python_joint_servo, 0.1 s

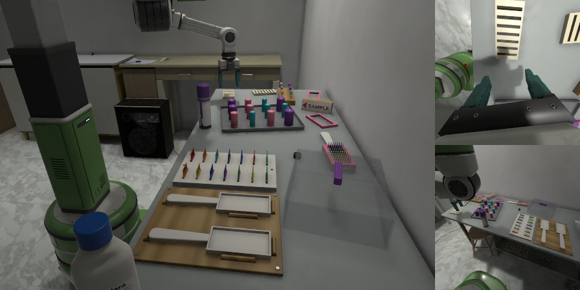R joints -113 88 108 94 -87 -72 88, 521 425 929, 0 -1 -100, 94 35 0, 74. Torso joints 476. Base. Camera 690 -987 1314, -15 88 -45, 99 15 -3
arm.servo_j([-1.979, 1.544, 1.884, 1.647, -1.524, -1.265, 1.537])
arm.gripper.move(0.074)
torso.move(0.476)
base.move(0.000, 0.000, 0.000)

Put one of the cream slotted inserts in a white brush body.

arm.servo_j([-1.966, 1.518, 1.890, 1.480, -1.543, -1.249, 1.845])
